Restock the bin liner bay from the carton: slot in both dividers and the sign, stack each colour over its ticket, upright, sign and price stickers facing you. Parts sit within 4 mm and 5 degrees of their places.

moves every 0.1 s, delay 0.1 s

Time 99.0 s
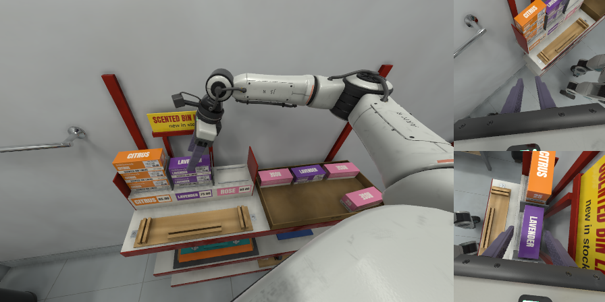C542 R470590342459591500486493599076e571533330 L388556275518591538590500457030e373541190 E470541

R561497503
R562500506
R562502508498499499500
R562502508
R563502508498499499500
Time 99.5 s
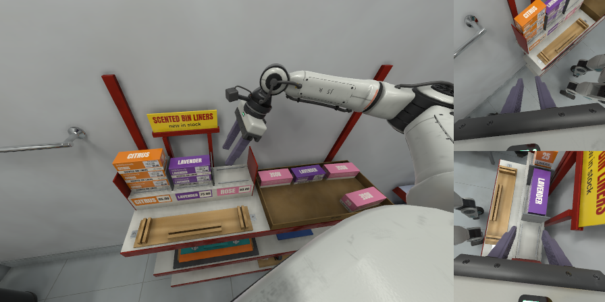C542 R503589344459591499485494599063e598535319 L388556275518590538590500457030e373541190 E470541

R563503508
R562505509498500500500
R561509510
R560514511499499499500
R558518511499499499500
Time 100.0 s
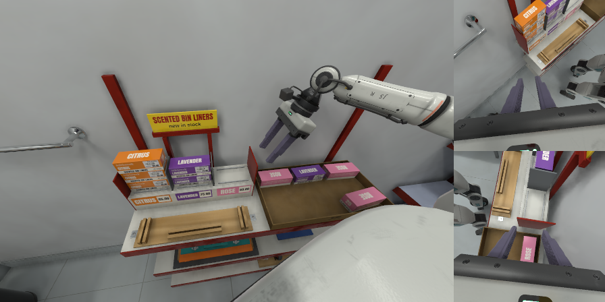C542 R537592349458591497485496599063e617538301 L388556275518590538590500457030e373541190 E470541

R557521512498499499500
R556524513
R556525513
R556525513499500500500
R556524513
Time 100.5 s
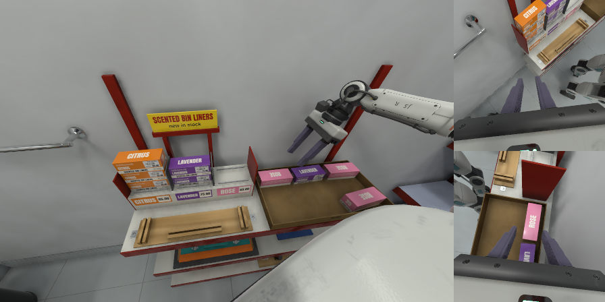C542 R568604356459591494484499599063e624538291 L388556275518590538590500457030e373541190 E470541

R555525513499499499500
R551527511
R543529510
R526526507
R510520503
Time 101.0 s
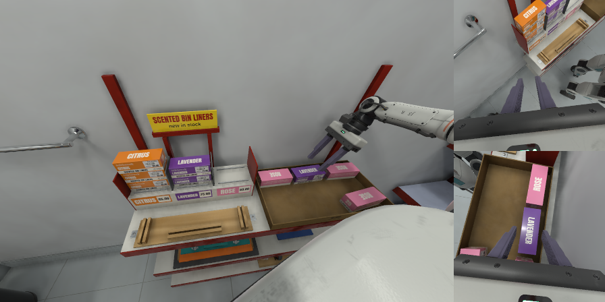C542 R594619362459591492483501599063e622539294 L388556275518591538590500457030e373541190 E470541

R502511501
R500503500
hold
hold
R495506500
